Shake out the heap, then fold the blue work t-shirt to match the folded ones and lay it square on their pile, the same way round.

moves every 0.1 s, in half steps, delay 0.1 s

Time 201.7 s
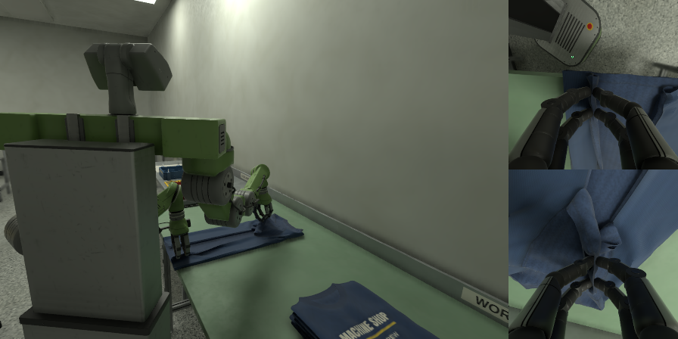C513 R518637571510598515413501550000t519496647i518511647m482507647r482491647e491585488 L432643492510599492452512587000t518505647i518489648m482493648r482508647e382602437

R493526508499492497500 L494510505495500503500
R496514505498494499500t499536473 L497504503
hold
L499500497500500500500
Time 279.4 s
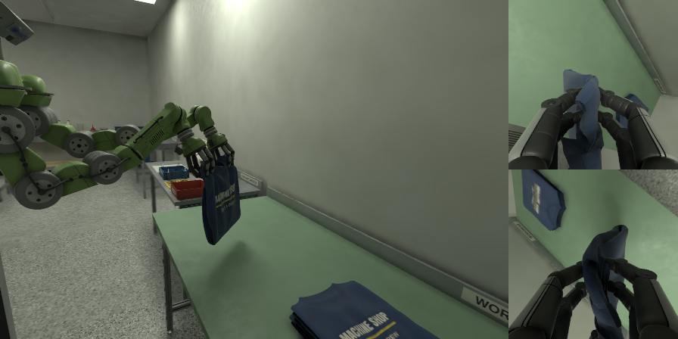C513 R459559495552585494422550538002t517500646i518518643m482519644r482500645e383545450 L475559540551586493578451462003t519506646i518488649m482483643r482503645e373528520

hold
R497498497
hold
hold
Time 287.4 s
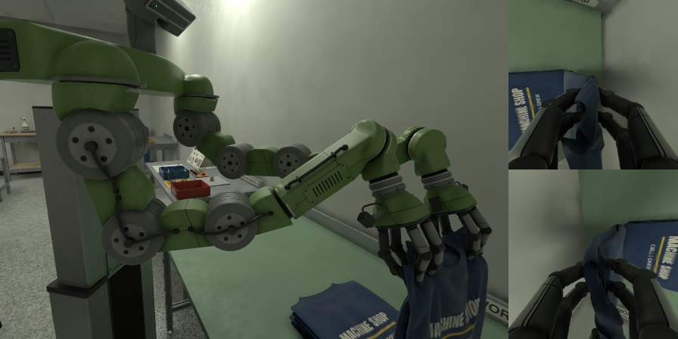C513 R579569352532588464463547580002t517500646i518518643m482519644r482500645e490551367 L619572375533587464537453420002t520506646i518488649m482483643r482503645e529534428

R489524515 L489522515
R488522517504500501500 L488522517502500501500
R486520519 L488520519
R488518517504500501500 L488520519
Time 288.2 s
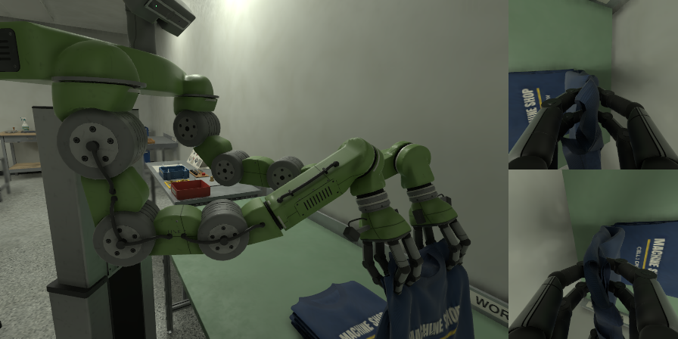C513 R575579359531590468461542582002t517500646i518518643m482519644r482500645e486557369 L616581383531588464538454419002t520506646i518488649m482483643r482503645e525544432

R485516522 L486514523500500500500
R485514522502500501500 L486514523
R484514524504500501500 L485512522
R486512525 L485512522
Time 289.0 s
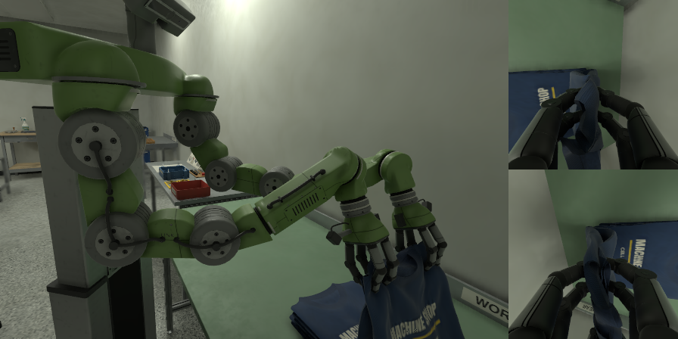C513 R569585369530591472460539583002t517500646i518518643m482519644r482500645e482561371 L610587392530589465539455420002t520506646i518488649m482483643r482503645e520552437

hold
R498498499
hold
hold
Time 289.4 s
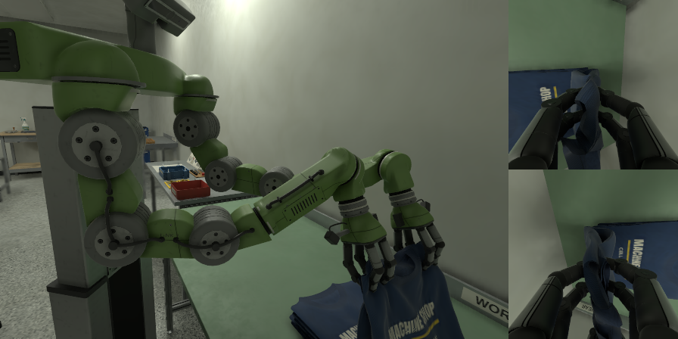C513 R569585369530591472460539583002t517500646i518518643m482519644r482500645e482561371 L610587392530589465539455420002t520506646i518488649m482483643r482503645e520552437

hold
L494496500
hold
L496498501
hold
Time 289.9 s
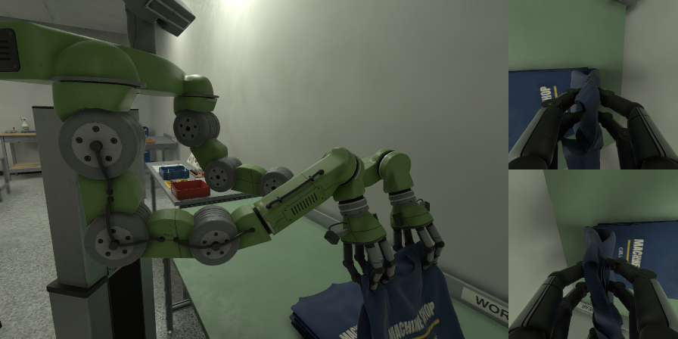C513 R569585369530591472460539583002t517500646i518518643m482519644r482500645e482561371 L610587392530589465539455420002t520506646i518488649m482483643r482503645e520552437

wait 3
R491510510502500501500 L493508508
R486520519 L488520517
R485526522504500501500 L486526523502502501500
R486524523 L488526524
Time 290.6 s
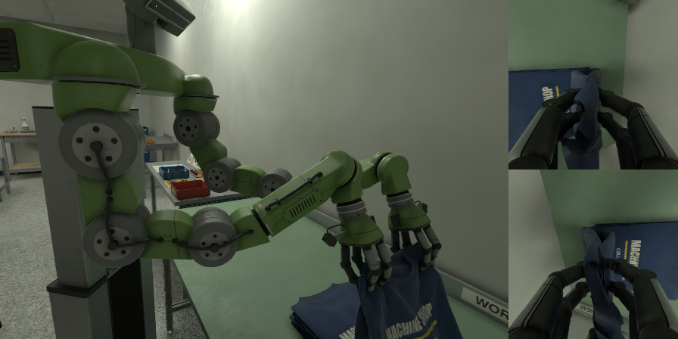C513 R568588372529592473460538583002t517500646i518518643m482519644r482500645e480563372 L609590394530589465539455420002t520506646i518488649m482483643r482503645e518555439

R486526523504500501500 L488524524501500503500
R486526523504500501500 L487526521
R485526522504500501500 L487524521
R485524520504500501500 L487526521501500503500
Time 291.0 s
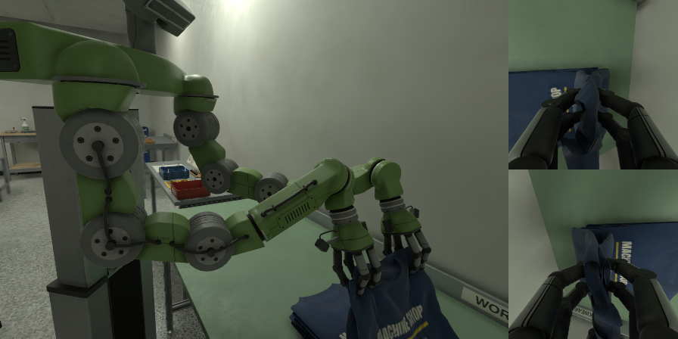C513 R565594377529592475459535584002t517500646i518518643m482519644r482500645e478566373 L607596399528590466540456419002t520506646i518488649m482483643r482503645e516559441

R485524520504500501500 L487524521
R486526523504500501500 L487524521502502501500
R486526523504500501500 L487524521502502501500
R485526520504500501500 L487524521501500503500
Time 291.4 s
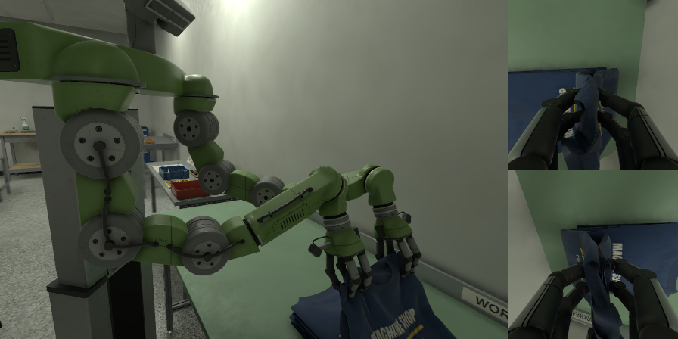C513 R563600382528593477459533585002t517500646i518518643m482519644r482500645e476569374 L604602404527590466540458419002t520506646i518488649m482483643r482503645e513562444

R485524520504500501500 L487524521501500503500
R485526520504500501500 L487524521
R485526520504500501500 L487524521504500501500
R487526521504500501500 L487526521503500503500
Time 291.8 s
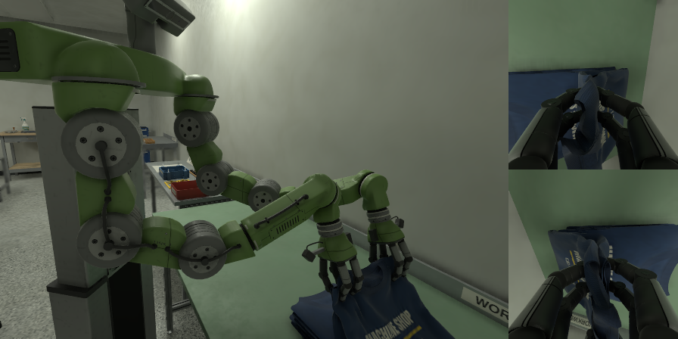C513 R560606386527594479458531586002t517500646i518518643m482519644r482500645e474572374 L602608409526591467541459419002t520506646i518488649m482483643r482503645e511565446

R487526521504500501500 L487524521503502503500
R486524523506500502500 L485526520
R485526522 L487524521501500503500
R485526520504500501500 L487524521503500503500
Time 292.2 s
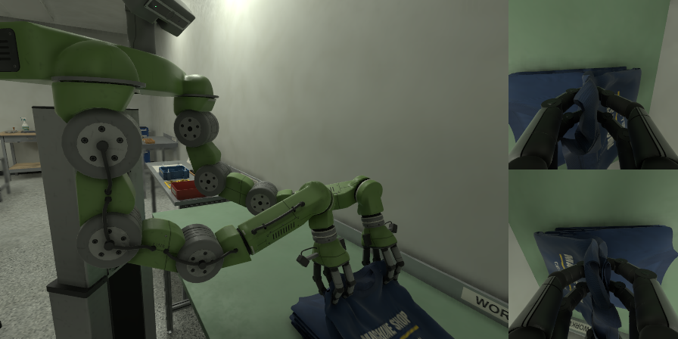C513 R557612392525595482458528586002t517500646i518518644m482519644r482500645e472574375 L599614413524592468542461418002t520506646i518488649m482483643r482502645e509568448

R485526520504498501500 L485524520
R485524520504498501500 L485524520503500503500
R485526520506500502500 L487524521
R487526521 L487524521503500503500
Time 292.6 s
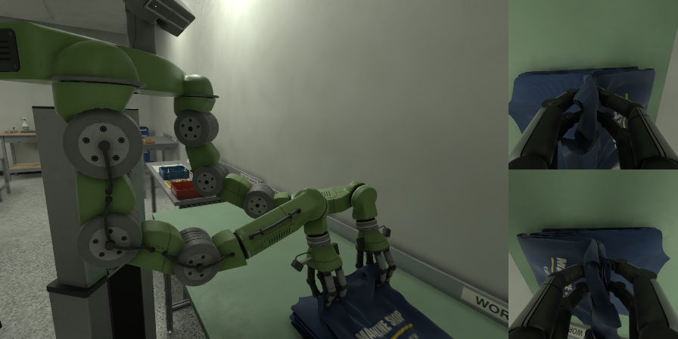C513 R555618396524596484456525586002t517500646i518518644m482520644r482500645e470576375 L597619418521593470543464417002t520506646i518487649m482483643r482502645e507570449

R487526521504500501500m500458474 L485524520
R486524519504500501500 L486522519
R491514510i500460476 L490514512502502501500
R495504503502500501500
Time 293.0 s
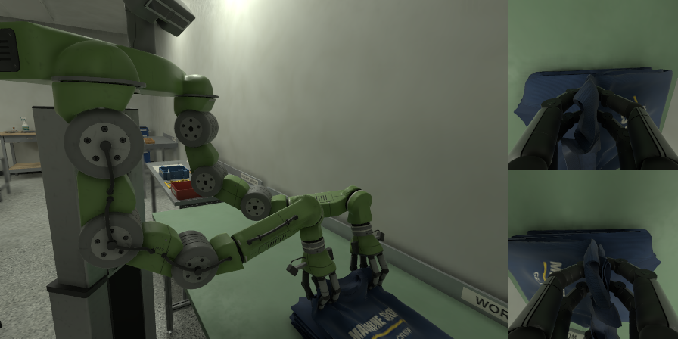C513 R552624400523596487456523587002t517500646i518518644m482520644r482500645e469578376 L594624423520594471543465417002t520506646i518487649m482483643r482502645e505572451

hold
hold
L498498499500500500500
hold
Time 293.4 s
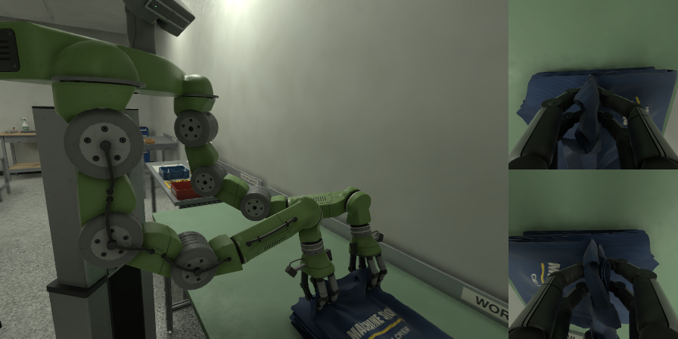C513 R552624401523596487456522587002t517500646i518518644m482520644r482500645e469578376 L594625423520594471543465417002t520506646i518487649m482483643r482502645e505572451

hold
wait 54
R494502505 L494502505501500503500
R491508510 L491506510
R489510513501500503500 L488508511i500554455
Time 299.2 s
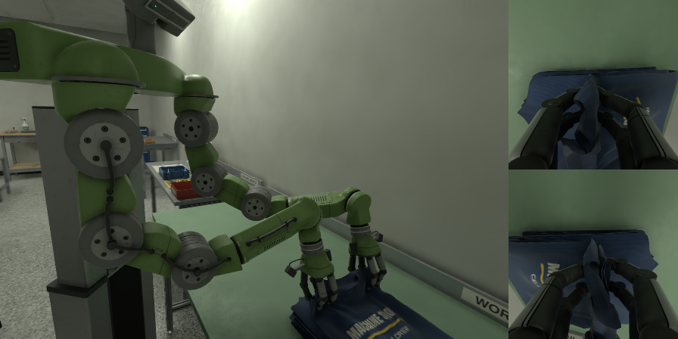C513 R552625402523596487456522587002t517500646i518518644m482520644r482500645e469579376 L594625424519594472544466417002t520506646i518487649m482483643r482502645e505572451

R489510513 L488508511501500503500
R490510512502500501500 L490510512
R490512512 L490510512501500503500
R490512512502500501500 L490512512
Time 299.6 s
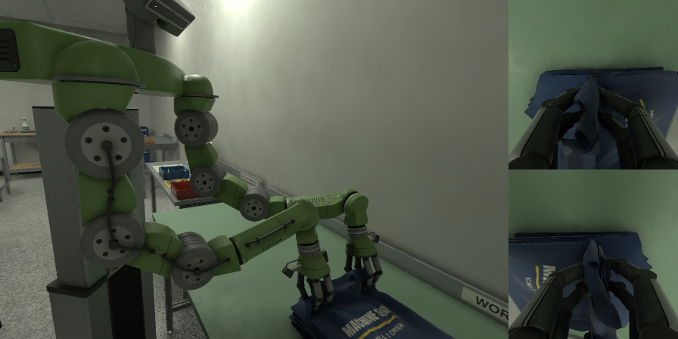C513 R550628404522597488456521587002t517500646i518518644m482520644r482501645e468579377 L592628426517595472545467417002t520505646i518487649m482483643r482502645e504573452

R490512512 L490510512
R490512512 L490512512
R491512510 L492512512500500500500
R494508506
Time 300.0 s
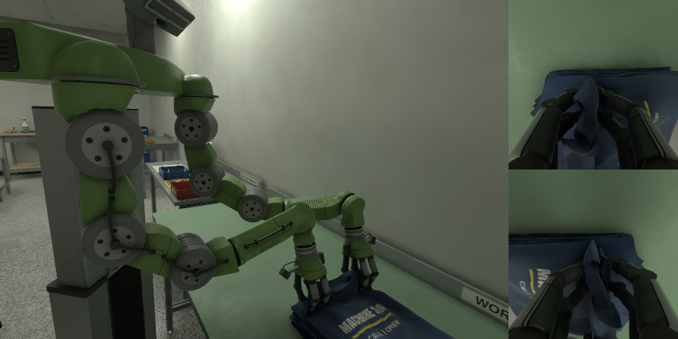C513 R548630407522597488456521587002t517500646i518519644m482520644r482501645e468580377 L591630429517594472545467417002t520505646i518487649m482483643r482502645e503574453

Ri500459475 L495504503r500458463
hold
hold
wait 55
R495502503t501528479i500463478m500461478r500537468 L495502503t499471480i500550461m500532482r500462469
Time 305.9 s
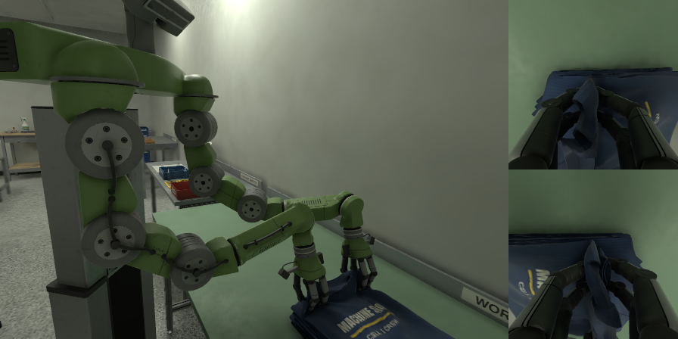C513 R548631407522597488456521587002t517500646i518519644m482520644r482501645e468580378 L590630429517594472545467417002t520505646i518487649m482483643r482502645e503574453

R494500505t501501496i500486495m500484495r500509492 L494500505t499497496i500523486m500510497r500490492
R494500506t501464503i500521503m500520503r500466504 L494500506t499534502i500478499m500477504r500533503
R494500506t501450502i500537502m500536502r500445502 L494500506t499545502i500457498m500462503r500552502
R496498505t501450500i500543501m500541500r500442499 L494496506t499548499i500450498m500458501r500556500
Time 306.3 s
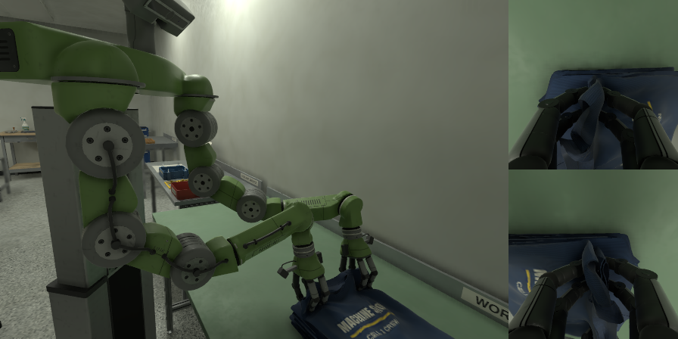C513 R547631409521597488456521587049t518469649i518534647m482535648r482474649e467580378 L590631430517595472546467417046t519534648i518472649m482465647r482527648e502575454

R497494503t500467496i500523499m500523499r500468497 L494494505t500523498i500471498m500477499r500530498
R495496503t500489498i500510499m500507499r500490498 L494498505t500507499i500486497m500486498r500509498
R495496503t500501500i500501500 L495500503m500492499
R496496505i500499500m500499500 L495498503t500498500i500499500m500493499
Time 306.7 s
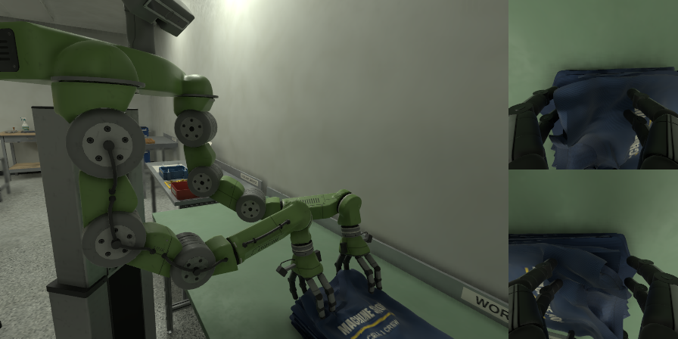C513 R547630410522597488456521587100t518442646i518558646m482557646r482443646e467580378 L589630431517595472545468417099t518557647i518441646m482444646r482556646e501575454

R496496505i500498500m500499500 L494498505t500499500i500502501
R494496505 L494496506i500503501
R494496505 L494496505m500498499
R494496505 L495496503i500502500m500499500
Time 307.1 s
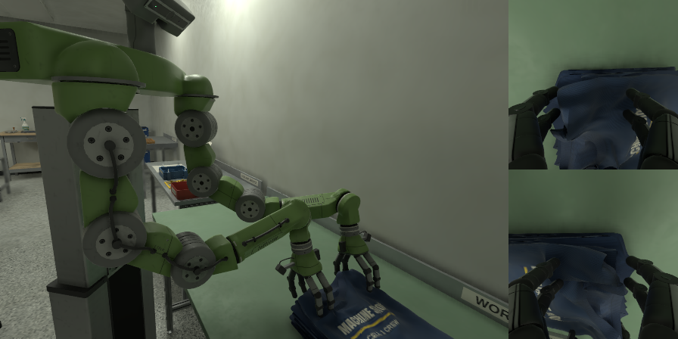C513 R546629411522597488456521587096t518444646i518556646m482556646r482444646e467580379 L588629433517595472546468417096t518556646i518443647m482439646r482556646e501575455

R496496505 L495496503m500502500
R496496505 L494494505m500504501
R494496505 L494494505m500505501
R495496503 L494496505
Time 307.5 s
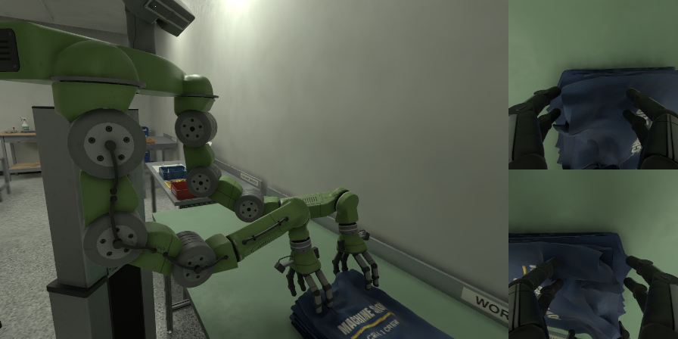C513 R546629412522597488456521587096t518444646i518556646m482556646r482444646e467580379 L588629434517595472545467417095t518556646i518444646m482442646r482556646e500575455

R495496503 L494496505
R494496505 L497496503
R494496505 L497496503
R495496503 L494496505
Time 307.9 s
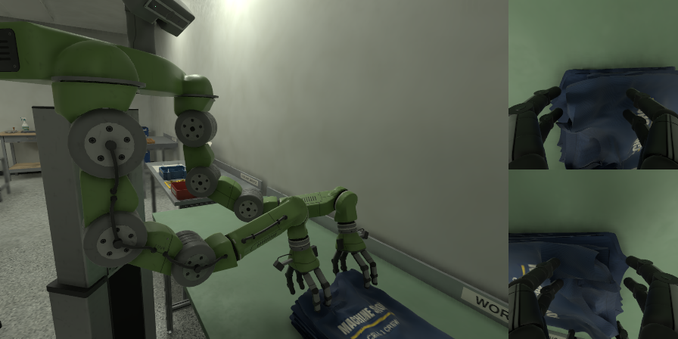C513 R545628413522597488456521587096t518444646i518556646m482556646r482444646e467579380 L587628435517595472545467417095t518556646i518444646m482444647r482556646e499575456

R495496503 L494494505
R494496505 L494494505
R494496505 L494496505
R494496505 L494496505
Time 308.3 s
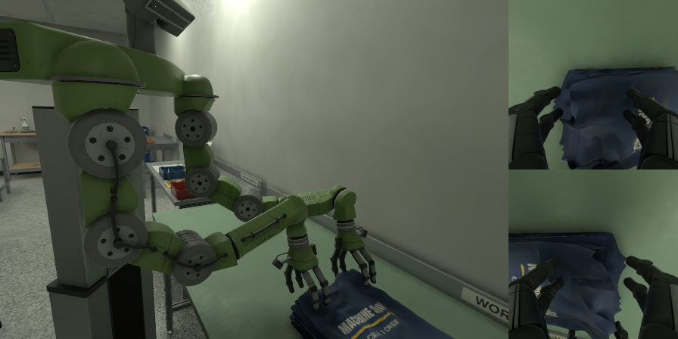C513 R544628414522597488456521587096t518444646i518556646m482556646r482444646e467579380 L586627436517595472545467417095t518556646i518444646m482444647r482556646e499575456

R494496505 L495496503
R494496505 L495496503
R494496505 L494496505
R494496505 L494494505
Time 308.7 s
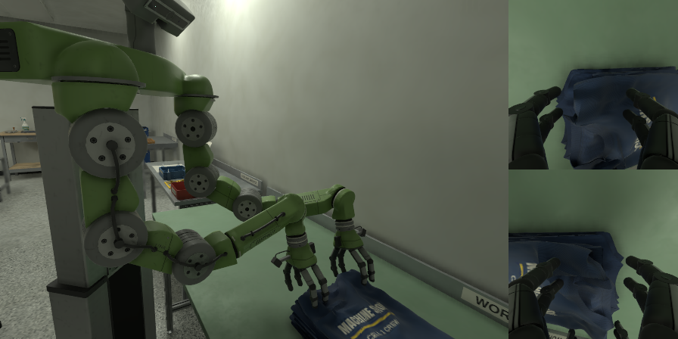C513 R544627416522597488456521587096t518444646i518556646m482556646r482444646e467579380 L586627437517595472545467417095t518556646i518444646m482444647r482556646e498575456

R497496503 L495494503
R497498501
hold
hold
hold
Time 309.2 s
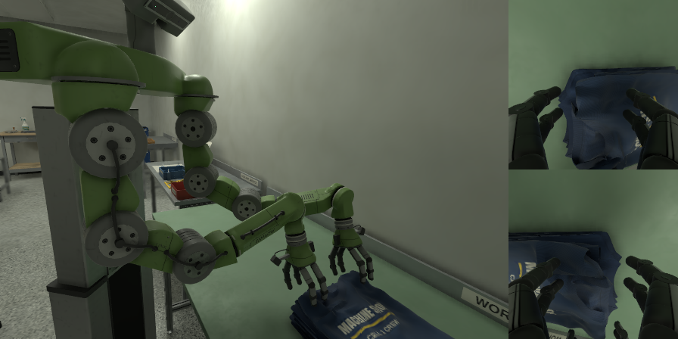C513 R544627416522597488456520587096t518444646i518556646m482556646r482444646e467579381 L585626438517595472545468417095t518556646i518444646m482444647r482556646e498575457

hold
hold
R497498497
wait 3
R499486496498500499500 L499488497
R499474496 L499478496
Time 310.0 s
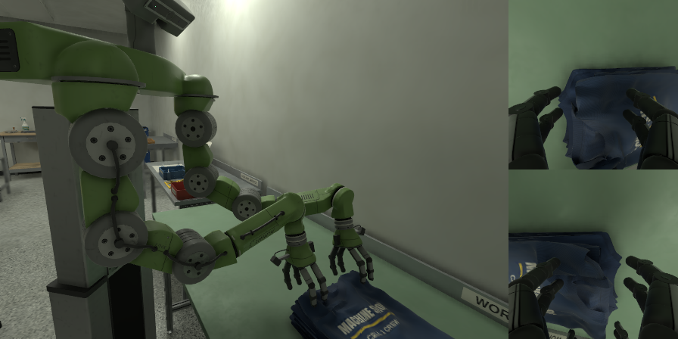C513 R543627416521597488456521587096t518444646i518556646m482556646r482444646e467579381 L585626438517595472545468417095t518556646i518444646m482444647r482556646e498575457

R502470494496500499500 L499474496
R503472490 L500474494
R506474487496500499500 L502478492
R507478483496500501500 L506482489
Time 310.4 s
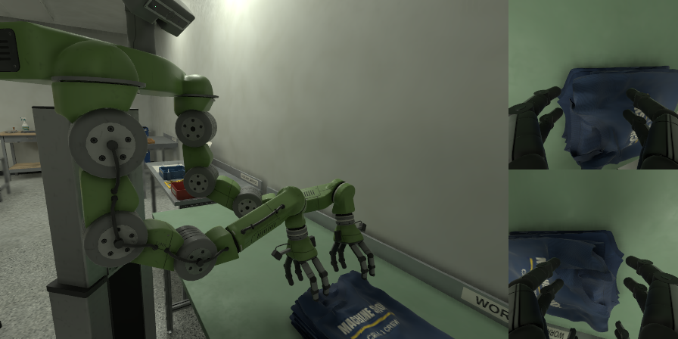C513 R544620415522597486456523587096t518444646i518556646m482556646r482444646e468576381 L586621437517595472545467417095t518556646i518444646m482444647r482556646e499574456

R510482480496500501500 L507486485
R514488477496500501500 L507490485
R512492476 L507494485
R512492476497500501500 L507494485
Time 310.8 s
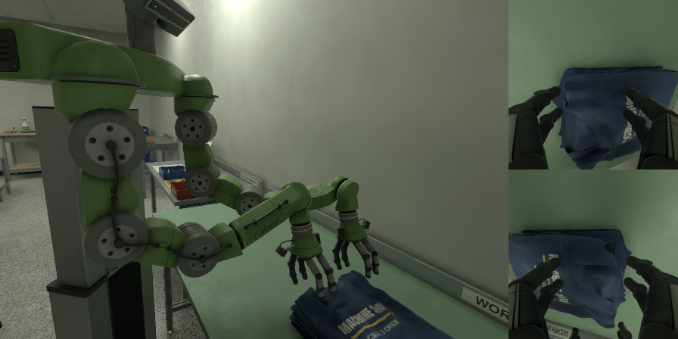C513 R547617410521596483455525586096t518444646i518556646m482556646r482444646e470575381 L588619434517595472545468417095t518556646i518444646m482444647r482556646e501572455

R512494475 L505494483
R512494475496502499500 L505496483
R512496475496502499500e508488496 L507496483e508498496
R514498475497500501500e505492497 L507498483e513490493
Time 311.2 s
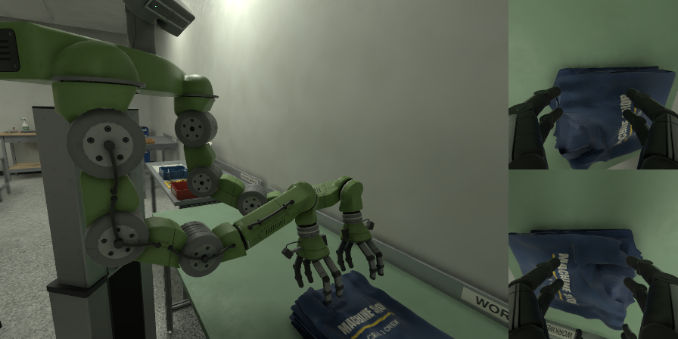C513 R550616405521596481456527586096t518444646i518556646m482556646r482444646e472573380 L590618431517595472545468417095t518556646i518444646m482444647r482556646e503571454

R512502475497500501500e512498495 L508500482
R512506475e510502495 L508504482
R512510476498500499500e508502494 L505506483
R509512478498500499500e506502494 L507506483
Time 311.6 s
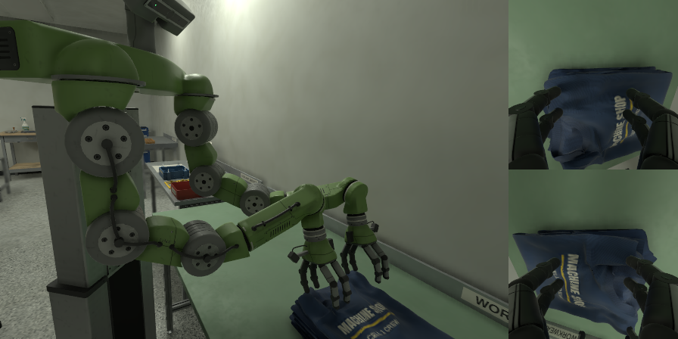C513 R554618400520596479456528585096t518444646i518556646m482556646r482444646e474573379 L592619428517595472545468417095t518556646i518444646m482444647r482556646e505570452

R508516482 L504512487
R504522487498500499500 L503516490
R500524494 L502518494
R495524503 L498522499
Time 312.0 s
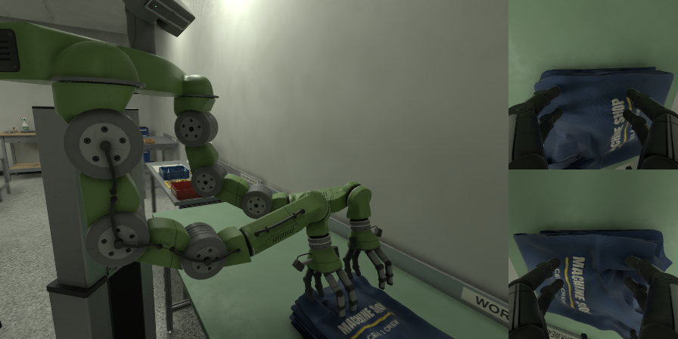C513 R556622397520595478456529585096t518444646i518556646m482556646r482444646e474574378 L594622425517595472545468417095t518556646i518444646m482444647r482556646e507571451

R494524506 L496524501
R491524510500500500500 L495524503
R488524511 L495524503
R486522512 L497520503
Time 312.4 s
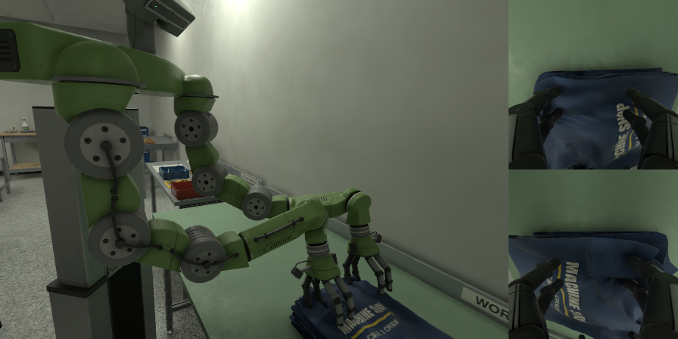C513 R555627398520595478456529585094t518444646i518555646m482556646r482444646e473576378 L593628425517595472545468417095t518556646i518445646m482445647r482556646e506572452

R483520515 L494518506
R483522515i500507500 L493520510
R486520510i500511500 Li500498500m500496500
R490518505i500516500m500506500 Lm500493501
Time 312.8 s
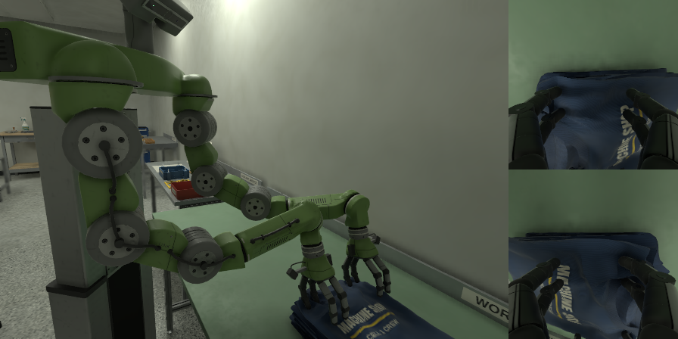C513 R553629401521595479456529585083t518444646i518543646m482551647r482444646e472577379 L593629427517595473545468417093t518556646i518446646m482450646r482556646e506572452

Ri500520500m500507500 Lm500491501
Ri500523499m500508500 Li500496500m500490501
Ri500526498m500509499 Lm500489500
Ri500528497m500509499 Lm500489500
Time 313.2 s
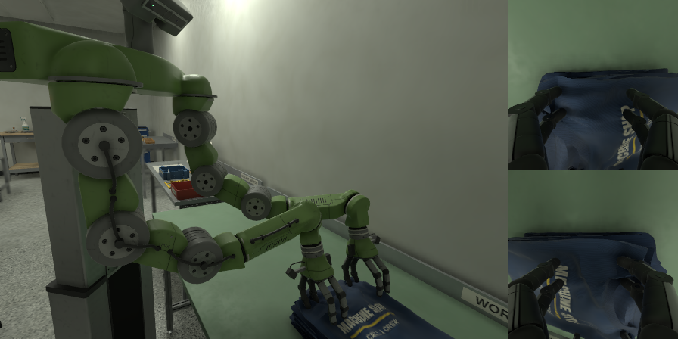C513 R553629401521596479456528585083t518444646i518543647m482552647r482444646e472577379 L593629426517595474546469417094t518556647i518445647m482449647r482556646e506572452

Ri500530497m500510499 Lm500488500
Ri500532496 Li500496500m500487500
Ri500533495m500509499 Lm500487499
Ri500534494m500508499 Lm500488499
Ri500535493 Lm500489499
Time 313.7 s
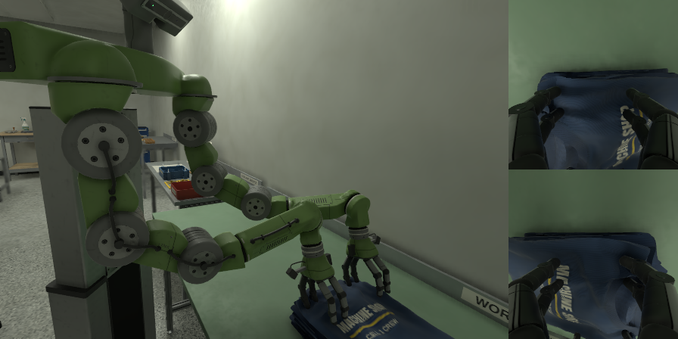C513 R553628401521596479456528585087t518444646i518547647m482556647r482444646e472577379 L593629426517595474546469417095t518556646i518445647m482444647r482556646e506572452

Ri500535492 Lm500491499
Ri500536491m500505499
Rm500504499
Ri500533491m500503499 Lm500493499
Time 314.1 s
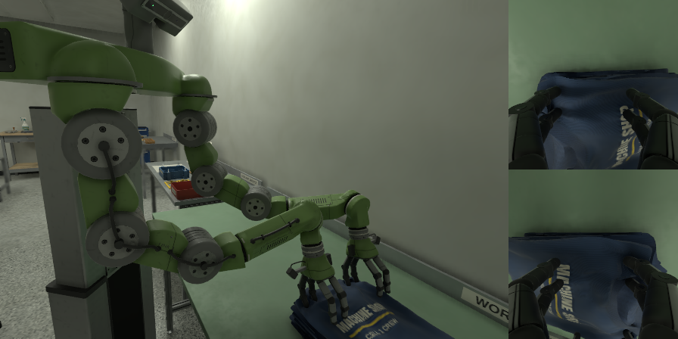C513 R553628401520596479456528585093t518444646i518553646m482559646r482444646e472577379 L593629426517595474546469417095t518556646i518445647m482443647r482556646e506572452

Rm500502499
hold
Ri500529492m500501500 Lm500494499
Ri500529493m500500501
Ri500528493m500499500
Rm500499500 L494516505m500495500
Ri500526493m500498500 Li500496499
hold
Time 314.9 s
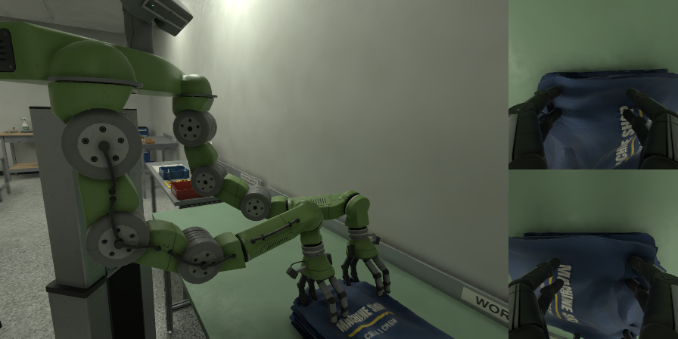C513 R553628401520596480455527585097t518444646i518557646m482557646r482444646e472577379 L593629427517595474545469417095t518556646i518445646m482443646r482556646e506572452

Ri500526494 Lm500495500
Ri500525494m500498500
Rm500497501 Lm500495500
Ri500525494
Ri500525495 Lm500496500
hold
Ri500525494m500498500 Li500495500
Ri500525494
Rm500498500
Lm500496500
Ri500524494
hold
R491518501 L497512503m500497500
R492502504 L497496503i500494500
R492484504 L494478505
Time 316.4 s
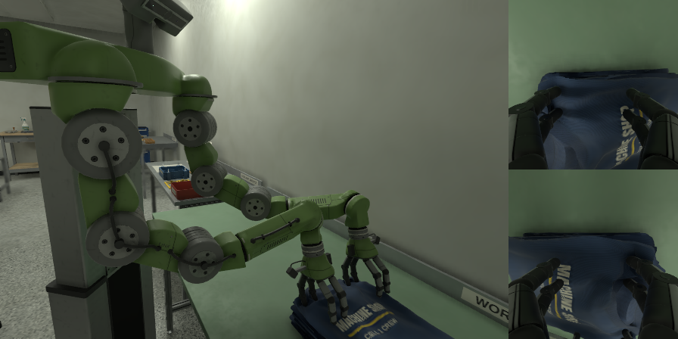C513 R552628402519596480455527585100t518444646i518560646m482555647r482444646e472576379 L593628427516595474545469417096t518556646i518443647m482443647r482556646e506572452

R492468504i500519495 L496462505
R494456505i500506498m500501500 L495452503i500501500m500501500
R493454502i500498500 L494452500i500504500m500503500
R496456499i500483504 L494456500
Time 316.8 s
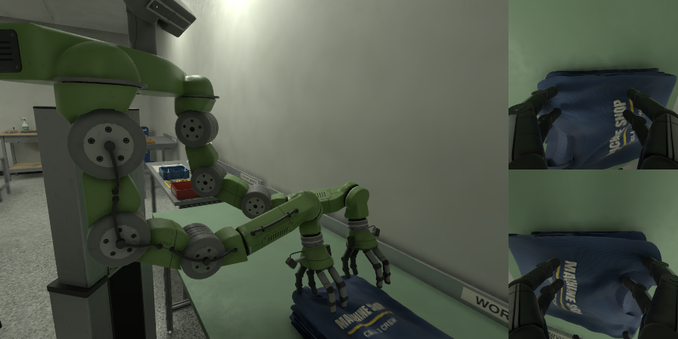C513 R552620403520595478456529585117t518444646i518577642m482555647r482444646e472574380 L592620428517595472545467417098t518556646i518442647m482442646r482556646e505571453

R498456499i500480504 L497456501i500503500
R500462500i500484503 L498462499
R498478499 L498478499
R498492499 L498492499
